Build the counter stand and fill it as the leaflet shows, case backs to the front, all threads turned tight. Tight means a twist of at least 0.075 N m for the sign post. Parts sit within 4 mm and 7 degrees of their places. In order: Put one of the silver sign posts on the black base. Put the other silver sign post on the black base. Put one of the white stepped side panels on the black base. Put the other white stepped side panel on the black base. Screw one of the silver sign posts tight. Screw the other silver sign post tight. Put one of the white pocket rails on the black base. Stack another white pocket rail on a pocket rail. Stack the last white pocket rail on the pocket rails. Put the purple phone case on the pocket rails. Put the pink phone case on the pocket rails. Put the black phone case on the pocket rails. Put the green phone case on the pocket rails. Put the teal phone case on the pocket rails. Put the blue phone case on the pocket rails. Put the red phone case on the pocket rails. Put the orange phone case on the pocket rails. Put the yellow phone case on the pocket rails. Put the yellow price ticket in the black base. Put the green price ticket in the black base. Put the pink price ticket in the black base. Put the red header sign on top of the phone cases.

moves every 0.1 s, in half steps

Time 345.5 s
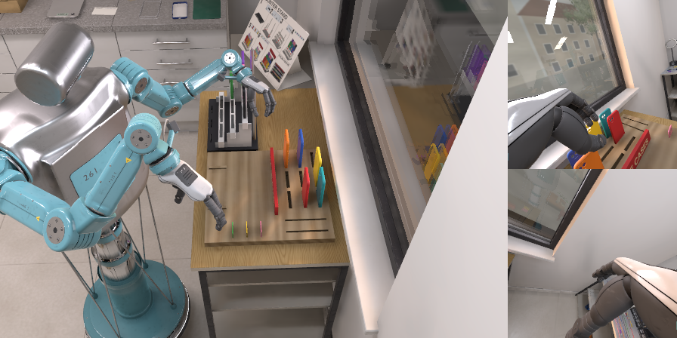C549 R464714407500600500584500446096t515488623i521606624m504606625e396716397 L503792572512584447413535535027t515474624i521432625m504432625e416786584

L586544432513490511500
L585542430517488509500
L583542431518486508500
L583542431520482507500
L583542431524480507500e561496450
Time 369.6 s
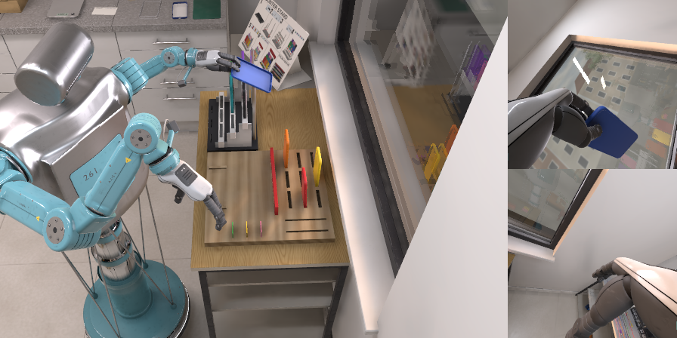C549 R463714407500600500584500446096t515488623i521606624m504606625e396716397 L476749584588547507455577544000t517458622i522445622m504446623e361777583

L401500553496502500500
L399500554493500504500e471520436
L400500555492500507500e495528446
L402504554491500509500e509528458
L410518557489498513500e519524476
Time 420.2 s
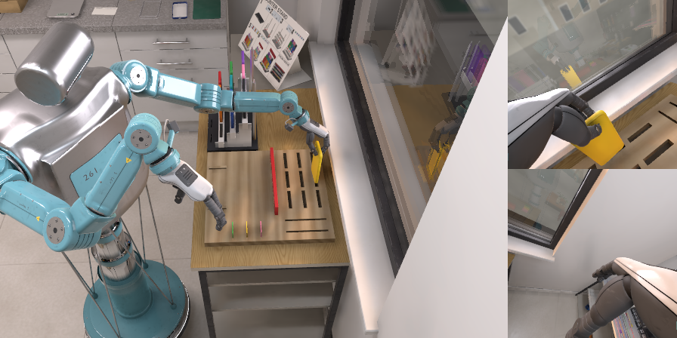C549 R464714407500600500584500446096t515488623i521606624m504606625e396716397 L551818552503597474400504502000t517456622i521444623m503446623e453770570

L435450523498500497500
L411466529
L398474531496502497500e405524571
L395478533495502496500
L395480533
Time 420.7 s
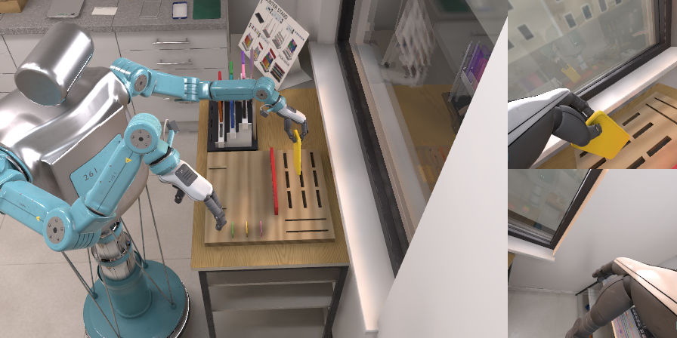C549 R464714407500600500584500446096t515488623i521606624m504606625e396716397 L529809559507596472400508502000t517456622i521444623m503446623e431776588

L395480533498500497500
L395480533498500497500
L395480533496502497500
L396480535496502497500
L394482536498500497500
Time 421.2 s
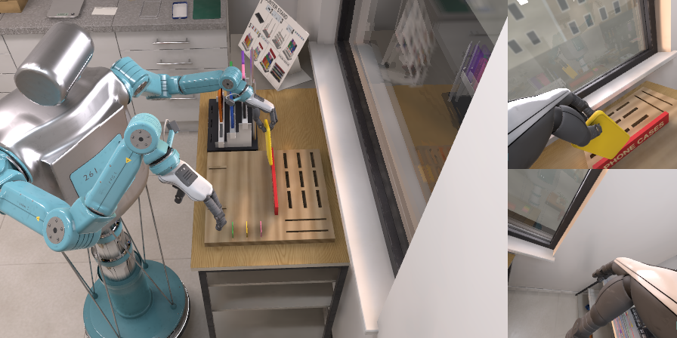C549 R464714407500600500584500446096t515488623i521606624m504606625e396716397 L502803567510595471401511502000t517456622i521444623m503446623e404779596

L393482534498500497500
L395480533497500495500
L396480535
L396482535496502497500
L396482535496502497500
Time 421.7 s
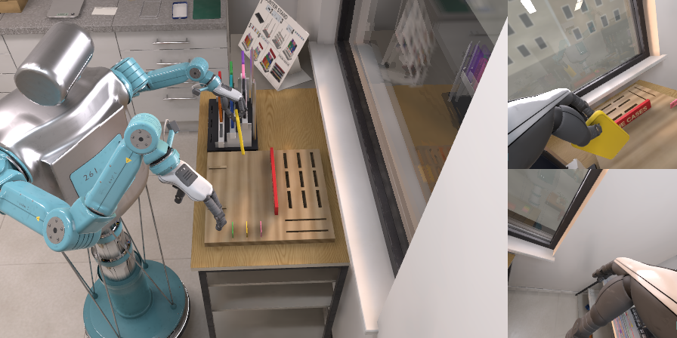C549 R464714407500600500584500446096t515488623i521606624m504606625e396716397 L474798575514594469401515502000t517456622i521444623m503446623e375775593

L398486543497500495500
L405494555496500493500e408476453
L420508570495502491500e435486456
L440522586492502490500
L462534597493500488500
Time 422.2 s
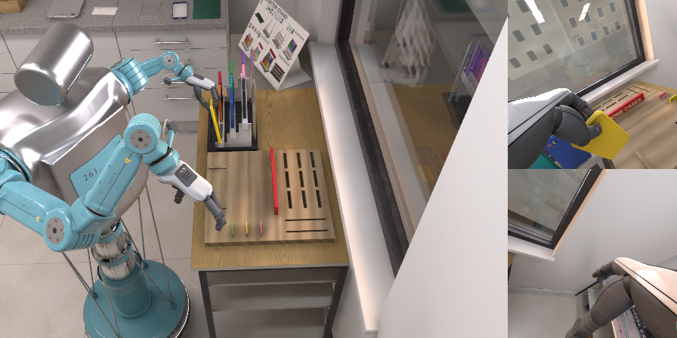C549 R463714407500600500584500446096t515488623i521606624m504606625e396716397 L452798591520592465403522503000t517456622i521444623m503446623e354770583

L477542602493500488500
L484548598493502488500
L487548592496502489500
L491546569498500492500
L495544537
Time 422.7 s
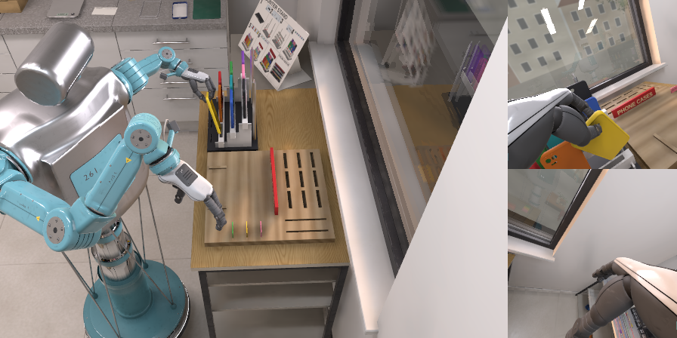C549 R464714407500600500584500446096t515488623i521606624m504606625e396716397 L448809614530587460406533502000t517456622i521444623m503446623e362774586

L497534511500500500500
L500518500
hold
hold
hold
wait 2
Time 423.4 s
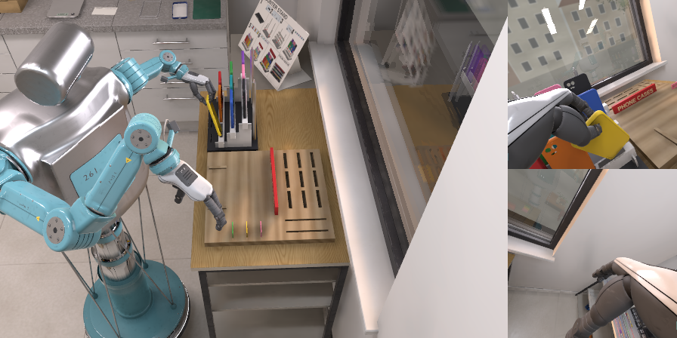C549 R464714407500600500584500446096t515488623i521606624m504606625e396716397 L447813616530587460406533502000t517456622i521444623m503446623e364776586

hold
L500498500509502500500
L500496500517502497500
L501496497523502496500
L500498496526504497500
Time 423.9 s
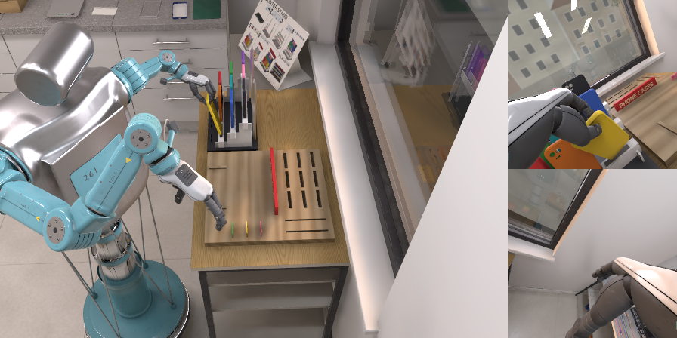C549 R464714407500600500584500446096t515488623i521606624m504606625e396716397 L448813616531591471406534507000t517456622i521444623m503446623e362776584

L500498496522504499500
L499498498515502498500
hold
L500498500502500499500
hold
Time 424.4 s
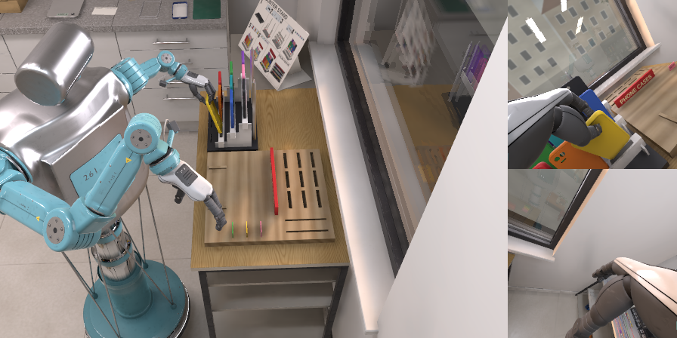C549 R464714407500600500584500446096t515488623i521606624m504606625e396716397 L447813616531593479407534512000t517456622i521444623m503446623e360776582

hold
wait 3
L500504500502502499500
L500506500
L500508500
L500510500
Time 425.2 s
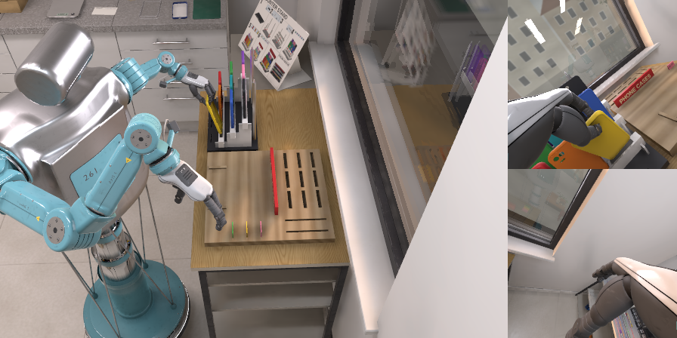C549 R464714407500600500584500446096t515488623i521606624m504606625e396716397 L447814616531593479407534513000t517456622i521444623m503446623e360776582

L493508499
L488504500
L498500501499500507500
L515498503500502516500
L527496503500502521500
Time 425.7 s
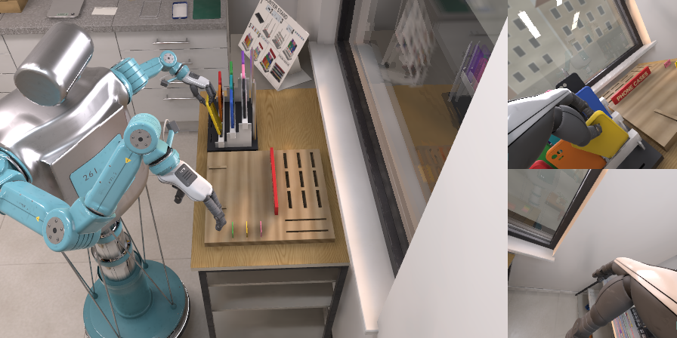C549 R463714407500600500584500446096t515488623i521606624m504606625e396716397 L448815616524595479405527514000t517456622i521444623m503446623e361775584

L527496503499500519500
L524498505500498516500
L523500508502498515500
L524500510502500515500
L523500508501500513500
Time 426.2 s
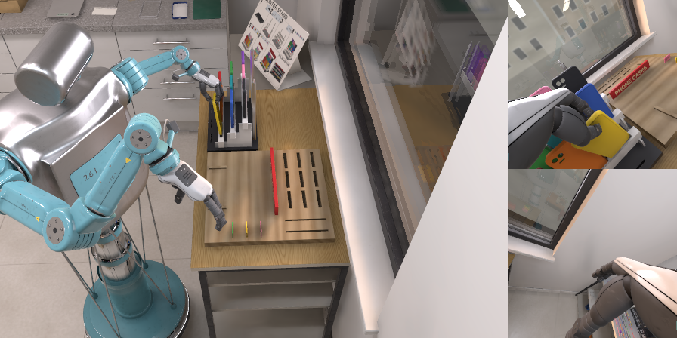C549 R464714407500600500584500446096t515488623i521606624m504606625e396716397 L454815618510597479402513513000t517456622i521444623m503446623e367771593

L514504497505500509500
L506506483512500505500e497510490
L503506476517500502500e490520478
L503506476516498500500e489520476
L503508477516498500500e489512481
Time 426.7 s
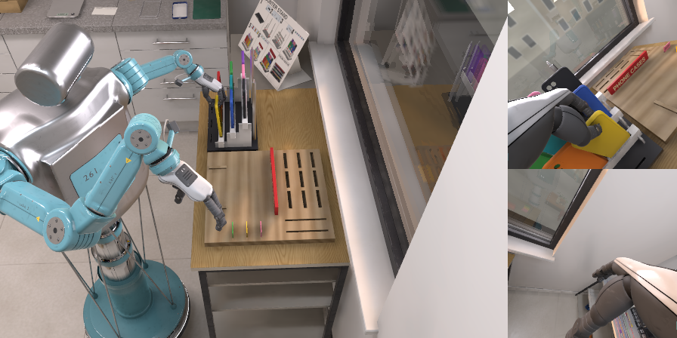C549 R464714407500600500584500446096t515488623i521606624m504606625e396716397 L455816614507599489401508514000t517456622i521444623m503446623e367773591

L504508479514500501500
L500514484508500498500
L496520493499500494500
L496516497497500495500
hold
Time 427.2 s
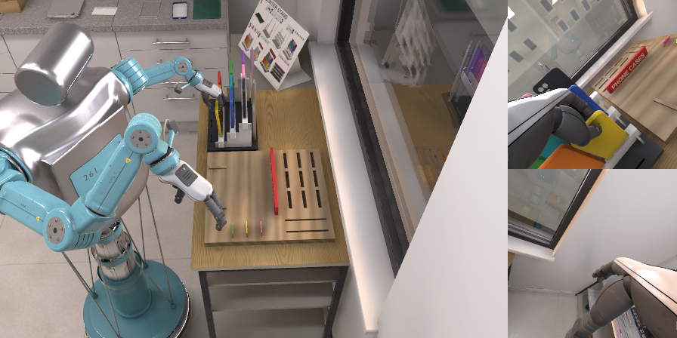C549 R464714407500600500584500446096t515488623i521606624m504606625e396716397 L455820611509599494401510514000t517456622i521444623m503446623e365775588

hold
hold
Lt499500501i500499500m500498500
Lt499504502i499497500m500497500
Lt498504502m501497500
Lt498505502i499497500m501497500
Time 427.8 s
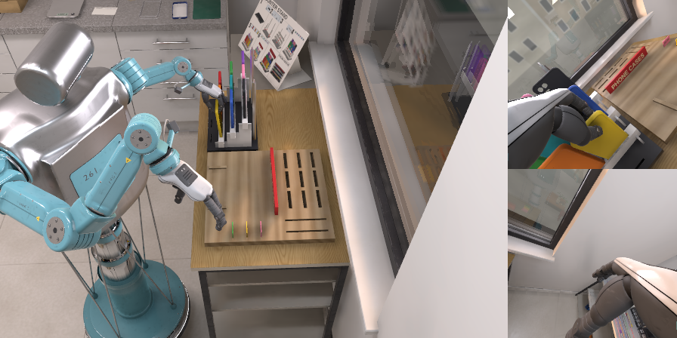C549 R464714407500600500584500446096t515488623i521606624m504606625e396716397 L455820611509599494401510514002t516459624i520441623m504444623e365775587

Lt499505502i500497500m500497500
Lt500502501m500497500
Li500495501m500497500
Li500494501m500496500
Li500494502m500496501
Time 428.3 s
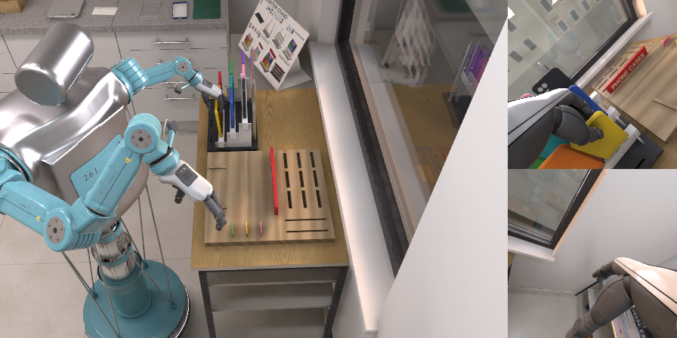C549 R464714407500600500584500446096t515488623i521606624m504606625e396716397 L455820611509599494401510514010t515463625i520436624m504440623e365775587

Lt500499499i501494501m500495501
Li501494501m500495501
Lm500495501
Li500495500m500495501
L498498501500500491500i500497500m500495501
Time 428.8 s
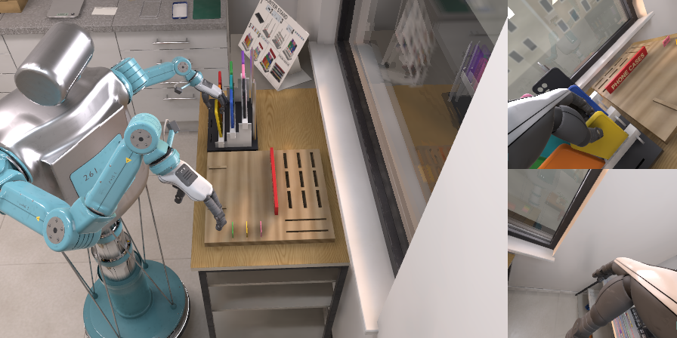C549 R464714407500600500584500446096t515488623i521606624m504606625e396716397 L455820611509599494401510514017t515462624i521427625m504432625e365775587

L498494501501500477500m500496500
L496492500501500465500m500496500
L494490501503500460500
L496492500502500458500
L497492499500500459500
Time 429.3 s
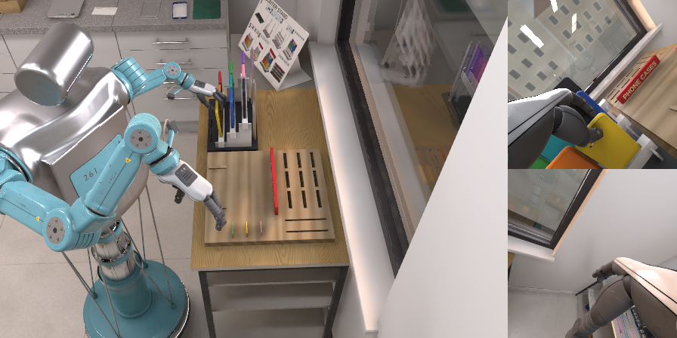C549 R463714407500600500584500446096t515488623i521606624m504606625e396716397 L456817611538593495409538514021t515462624i521425625m504426625e361781576

L502494499501500461500e500524459
L507494501501500461500e504518470
L512496500501500465500e510516481
L516500500501500470500e515514490
L514502501500500479500e511508499
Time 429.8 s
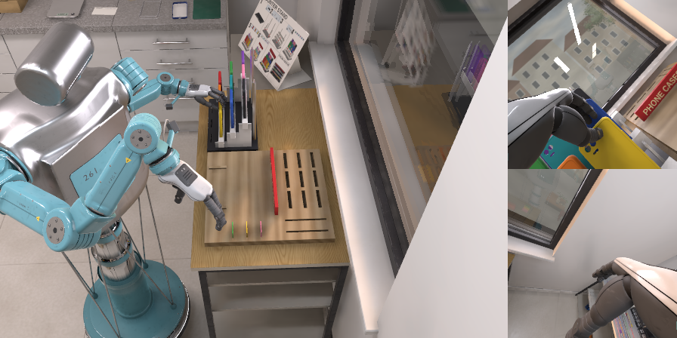C549 R464714407500600500584500446096t515488623i521606624m504606625e396716397 L459815611566575496426565515021t515462624i521425625m504426625e362786568

L510500501e503500505
L498500501e492492507
L487500501e484488504
L481498499e480486502
L481496499e480486502
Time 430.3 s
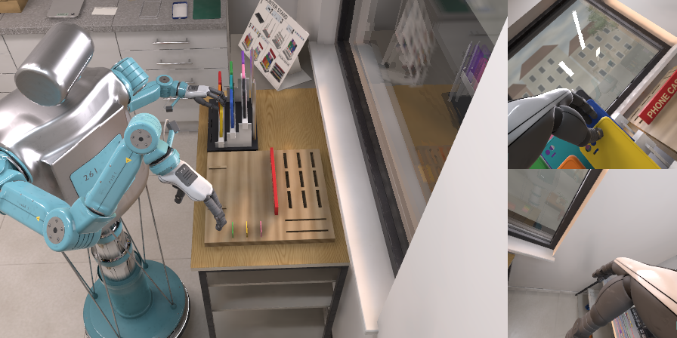C549 R464714407500600500584500446096t515488623i521606624m504606625e396716397 L458815611569573496428568515021t515462624i521425625m504426625e360784570

L486494499e484486504
L490492499e485486506
L495484498e484484509
L496478500e482480512
L497478499e485484510
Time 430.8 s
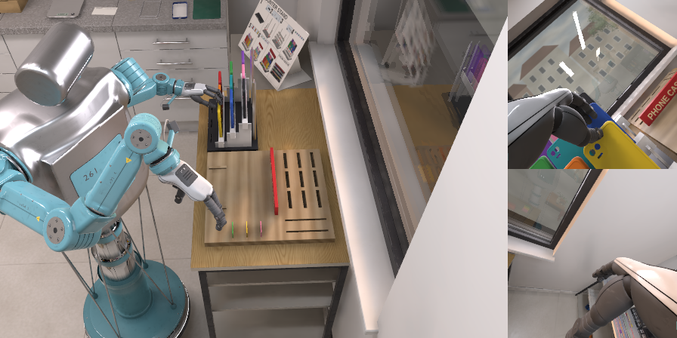C549 R464714407500600500584500446096t515488623i521606624m504606625e396716397 L455812611568573496428568514021t515462624i521425625m504426625e356780571

Le494492506
L500498500
hold
hold
hold
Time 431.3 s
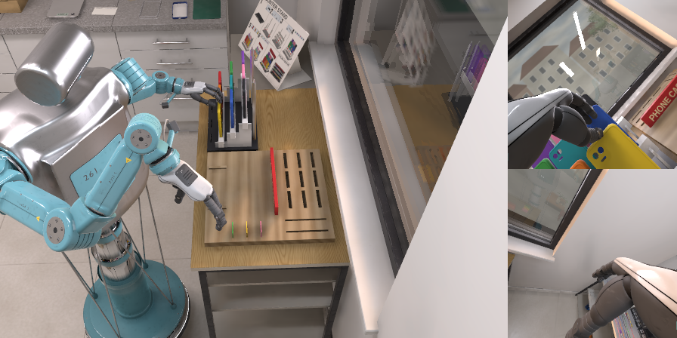C549 R464714407500600500584500446096t515488623i521606624m504606625e396716397 L455811611568573496428568514021t515462624i521425625m504426625e355779572

hold
hold
hold
hold
hold
hold
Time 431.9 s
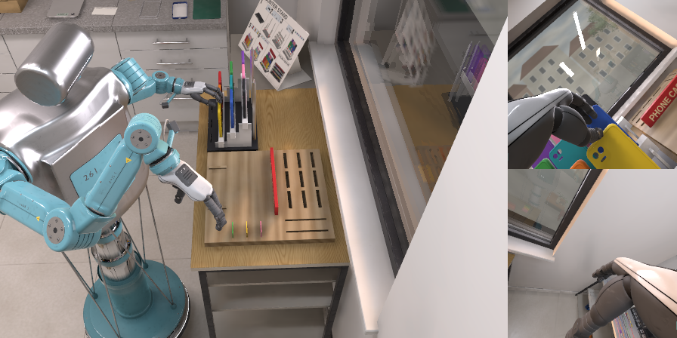C549 R464714407500600500584500446096t515488623i521606624m504606625e396716397 L455811611568573496428568515021t515462624i521425625m504426625e355779572

L502486487e486486503
L502474474e473472506
L502472467e470468508
L503480469e476474506
L503492480e486484503
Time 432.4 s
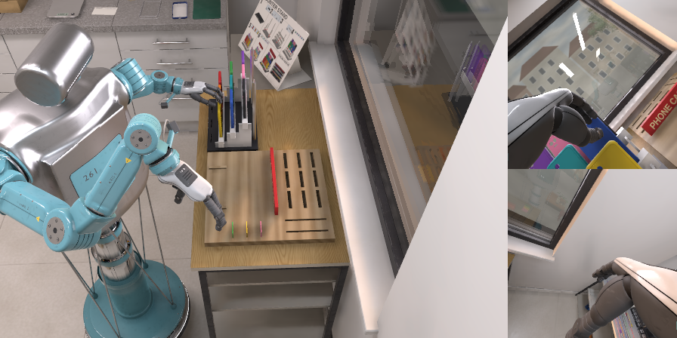C549 R463714407500600500584500446096t515488623i521606624m504606625e396716397 L456805605568573496428568514021t515462624i521425625m504426625e350774573

L501498493
hold
hold
hold
B496499504
B484496517
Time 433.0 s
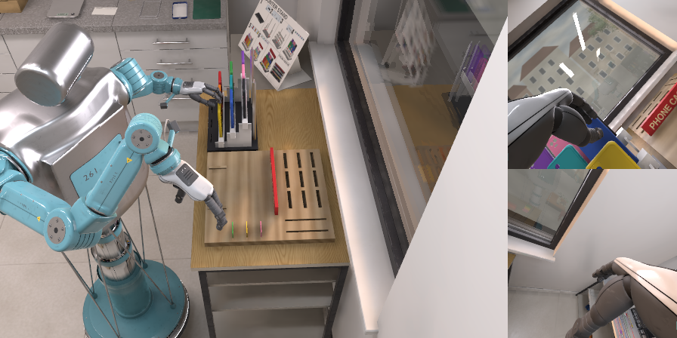C549 R464715408500600500585500447096t515488623i521606624m504606625e396716397 L454806605568573497428568514021t515462624i521425625m504426625e348773574

B469493534
B456489547
B451487552
B454488549
B464491539
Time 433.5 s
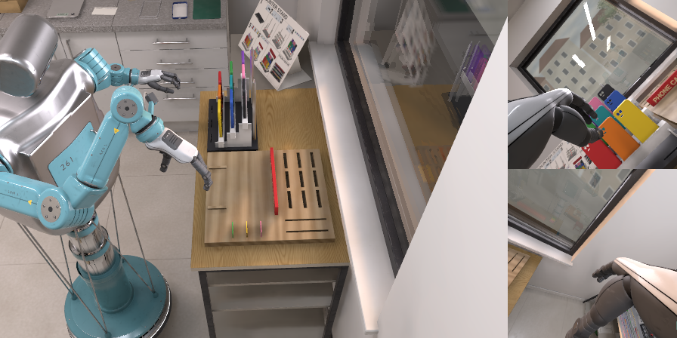C549 R453714435500600500593500462096t515488623i521606624m504606625e390716411 L409805627568573508427568501021t515462624i521425625m504426625e314773577

B479495523
hold
hold
hold
hold
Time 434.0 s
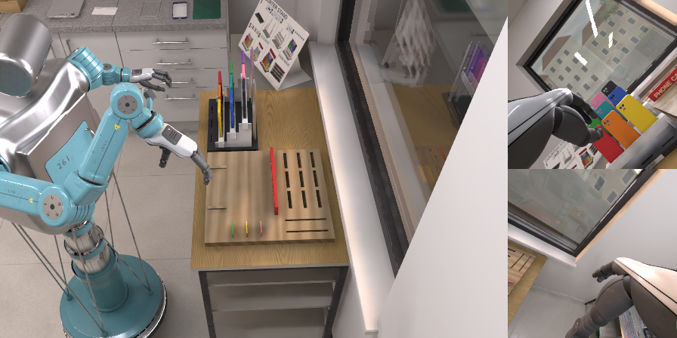C549 R453715438500600500593500464096t515488623i521606624m504606625e388716414 L405805629568573510427568499021t515462624i521425625m504426625e306773577

hold
hold
hold
hold
hold
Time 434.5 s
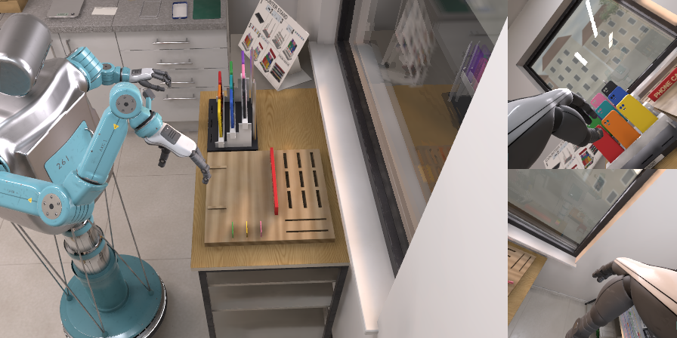C549 R452714438500600500594500465096t515488623i521606624m504606625e388716414 L404805629568573510427568499021t515462624i521425625m504426625e306773577

hold
hold
R502510499e501508497 L500508500e494494510
R502524499e502522495 L500522500e488492523
R502542499e503538494 L500540500e488500527
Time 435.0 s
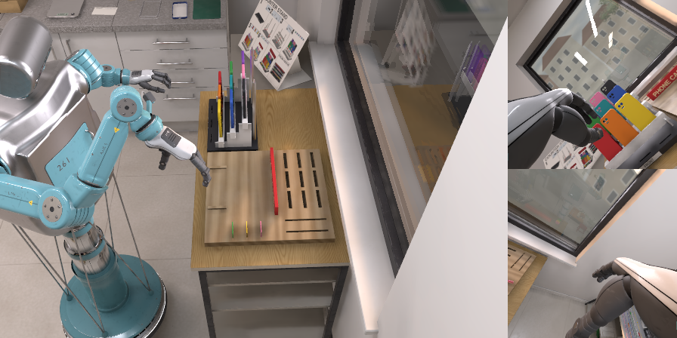C549 R452718438500600500594500465096t515488623i521606624m504606625e388718413 L404809629568573510427568499021t515462624i521425625m504426625e305772579

R502552499e503546489 L502552499e495512524
R500552500e502546487 L502552499e501526511
R500546500e503540489 L500546500e505536502
R500540500e502536492 L500540500e504536500
R500538500e502534492 L498538501e503532501
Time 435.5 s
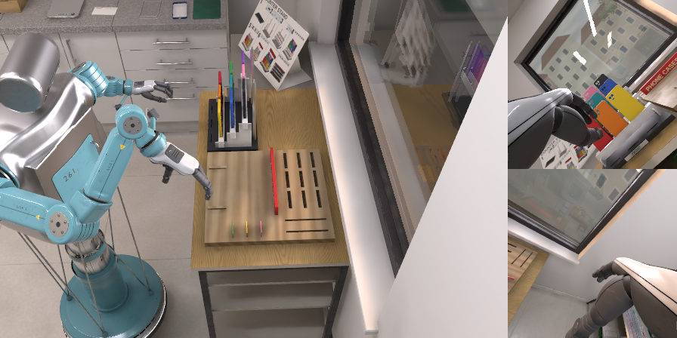C549 R452730438500600500594500465096t515488623i521606624m504606625e389729410 L404821629568573510427568499021t515462624i521425625m504426625e305779582

R498536501e502532492 L500536500e503530501
R498526501e504526495 L500528500e500528500
R498510501 Le500518500
hold
R498496501
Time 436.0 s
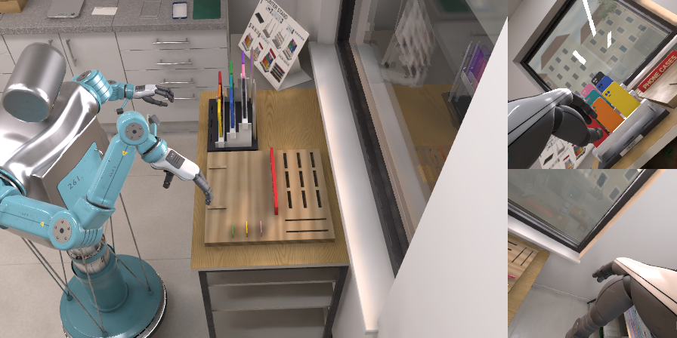C549 R452734438500600500593500465096t515488623i521606624m504606625e390734409 L404825629568573510427568499021t515462624i521425625m504426625e305784581

hold
hold
L503502496t500502500i500503500m500503500
L512502484498508505500t500511500i500508500m500507500
L521502468496516514500e503484526
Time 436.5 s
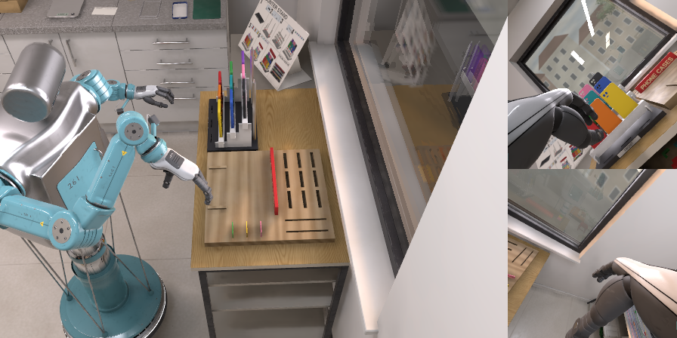C549 R452734438500600500594500465096t515488623i521606624m504606625e390734409 L405826627566575507425566502022t515467624i521430625m504431625e305783582

L531502453495524519500e509478541
L539504442494528522500e516478549
L543504437495532524500e523478558
L544504435495532524500e530478561
L546504431495530524500e539484563
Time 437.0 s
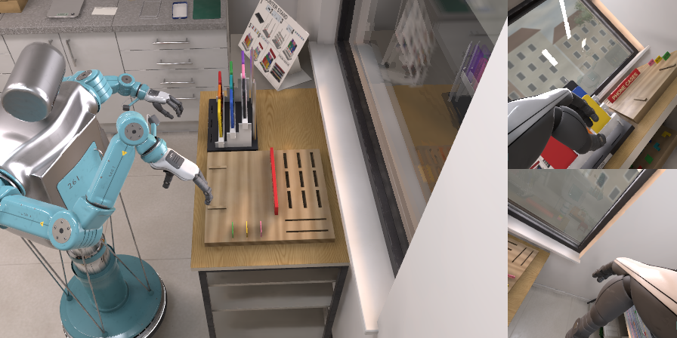C549 R452734438500600500594500465096t515488623i521606624m504606625e390734409 L415827611549586488416551520025t515473624i521433625m504433625e309778595

L549504424493530524500e546490562
L553506418494528526500e561496564
L559506412496528525500e573506562
L560506407497526524500e585520554
L559508405497522524500e594540537
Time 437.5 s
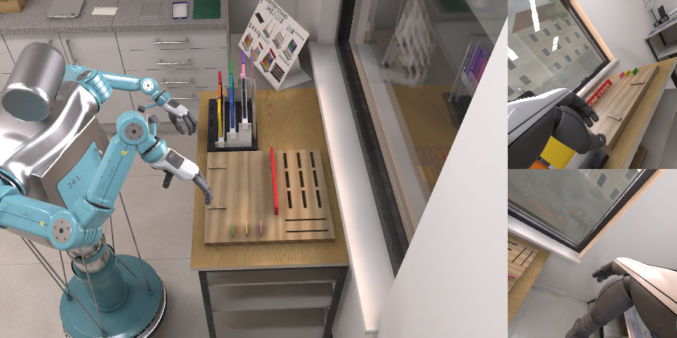C549 R452734438500600500594500465096t515488623i521606624m504606625e390734409 L429829587524594475414532540025t515473624i521433625m504433625e326778611

L561508404498518522500e597554522
L562506406502514520500e605546520
L561508404504512519500e614532519
L560510402504508516500
L558514403505504513500
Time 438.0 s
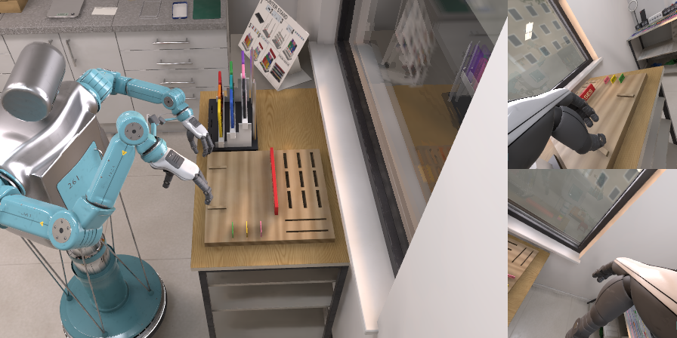C549 R452734438500600500594500465096t515488623i521606624m504606625e389734409 L445832562505597476415517550025t515473624i521433625m504433625e354788617

L557514402507500512500
L557518402508496510500
L558520403511494508500e601554439
L556522403512490505500e592562419
L556520400514488504500e583562403
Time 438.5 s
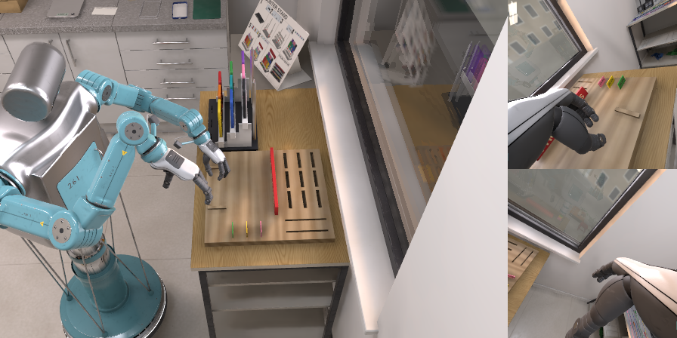C549 R452734438500600500594500465096t515488623i521606624m504606625e390734409 L459838538498599486411505546025t515473624i521433625m504433625e382800605

L556520400516484500500
L558520399518482499500
L555520398520478496500
L555520401522474495500
L552520405524472494500
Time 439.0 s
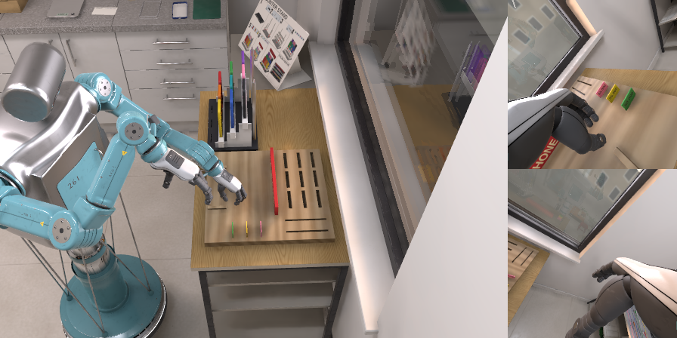C549 R452734438500600500594500465096t515488623i521606624m504606625e390734409 L475843513500600504404499528025t515473624i521433625m504433625e401810574

L550520408525472491500
L545520413525472491500e544478377
L542518419523472492500e542466383
L536514437518478492500e530464401
L523512455513484495500
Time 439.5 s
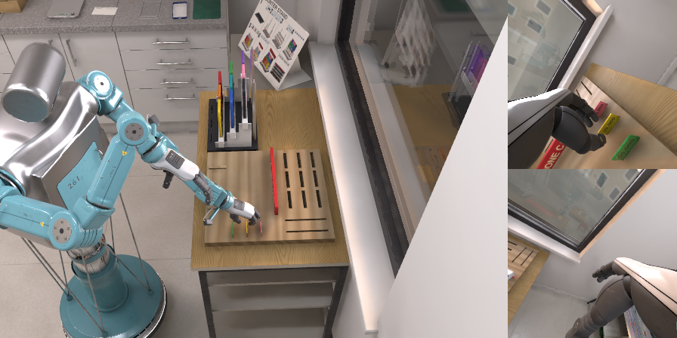C549 R452734438500600500594500465096t515488623i521606624m504606625e390734409 L486847494503597524400502506025t515473624i521433625m504433625e412804542

L512508477507492496500
hold
hold
hold
hold
hold
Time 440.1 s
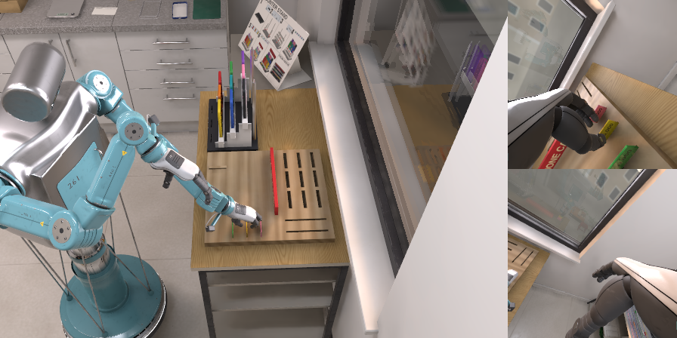C549 R452734438500600500594500465096t515488623i521606624m504606625e390734409 L487848492504596526400503504025t515473624i521433625m504433625e413802537

hold
L498512501
L496526500498498501500
L496534500
L496530500
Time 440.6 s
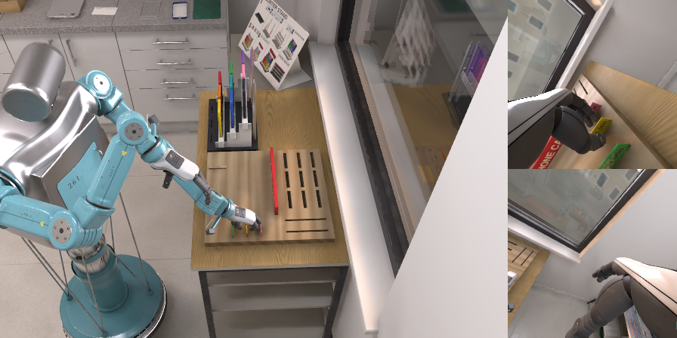C549 R452734438500600500594500465096t515488623i521606624m504606625e390734409 L486853492503597525400503503025t515473624i521433625m504433625e413803537

L497518499
hold
L500500500
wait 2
Lt499496500i501503500m500503500
Lt501490498i501506499
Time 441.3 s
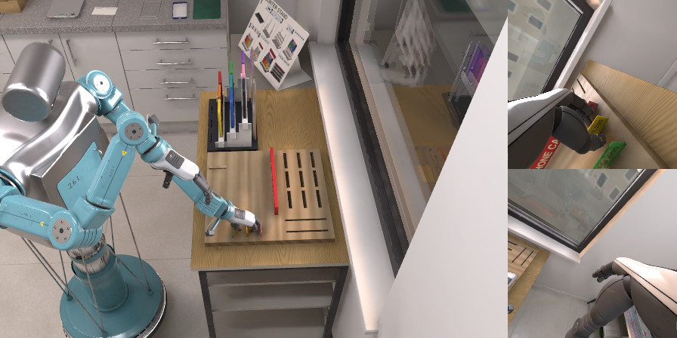C549 R452734438500600500594500465096t515488623i521606624m504606625e390734409 L486854492503597525400503503024t515472624i521434625m504434625e412803537

Lt501490498
Lt502490497i500506498m500503500
Lt501492498i500506498m500503500
Lt501493498i499506498m500503500
Lt501494499i499506498m500504500
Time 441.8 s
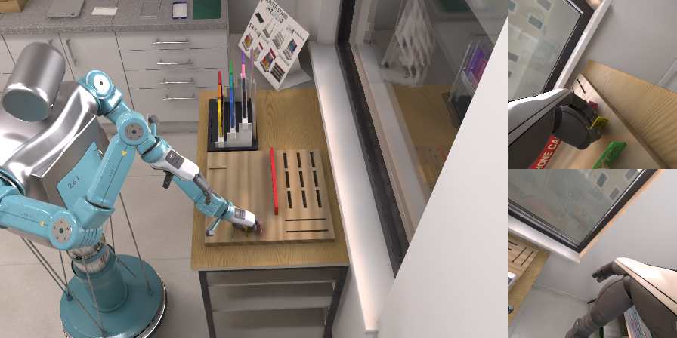C549 R452734438500600500594500465096t515488623i521606624m504606625e390734409 L486854492503597525400503503003t517459621i522443623m504438625e412803537

Lt500494499i499506498m500504499
Lm500504499
Lm500505499
Lm500504499
Lm500505498
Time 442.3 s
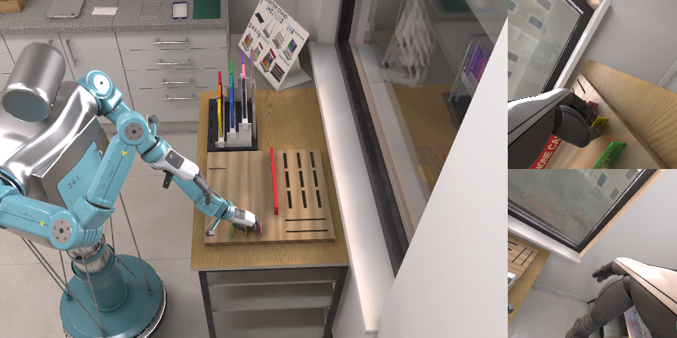C549 R452734438500600500594500465096t515488623i521606624m504606625e390734409 L486854492503597525400503503000t517458622i521443623m504444624e412803537

Lm500505497
L500486500
L500458500
L494436510497500502500
L483428528487502505500
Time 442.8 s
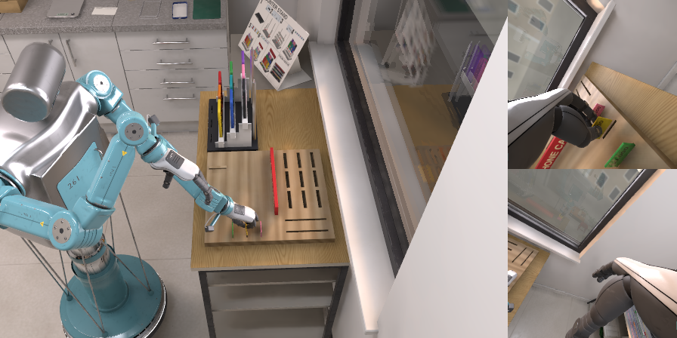C549 R452734438500600500594500465096t515488623i521606624m504606625e390734409 L485847493503597524400503503000t517458622i521444623m504445623e413803538

L472446552476504506500e491522583
L463474569468506509500e477530607
L456496577465508511500e460532614
L455504580463508511500
L453504584463506511500
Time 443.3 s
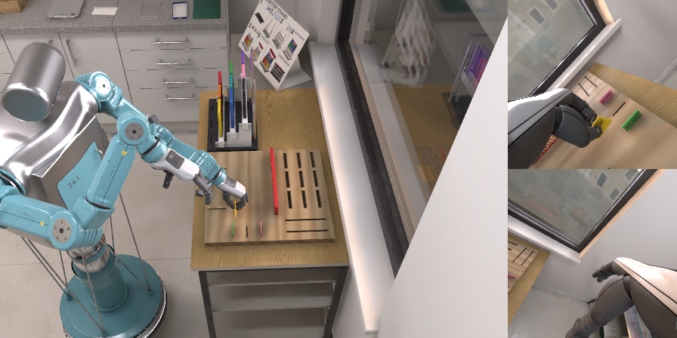C549 R452734438500600500594500465096t515488623i521606624m504606625e390734409 L475840508497600497400497509000t517458622i521444623m504445623e404810564

L448504588463506511500
L445506595462506510500
L441506599464506509500
L439506600467506507500
L439506600470506508500
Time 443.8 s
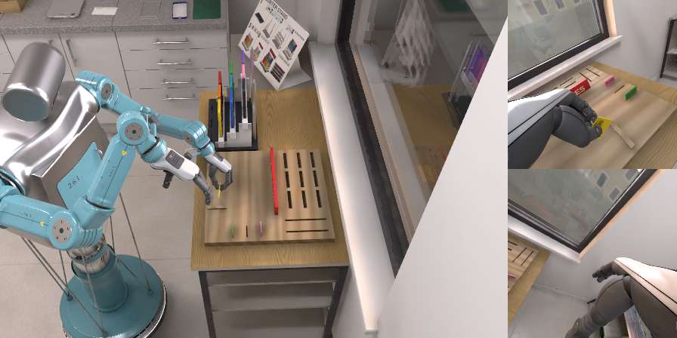C549 R452734438500600500594500465096t515488623i521606624m504606625e390734409 L460841532488593465401494516000t517458622i521444623m504445623e383809593

L439508600473504506500
L438506599479502503500
L436506599482502501500e407458552
L436506599487502501500
L439508600488500500500
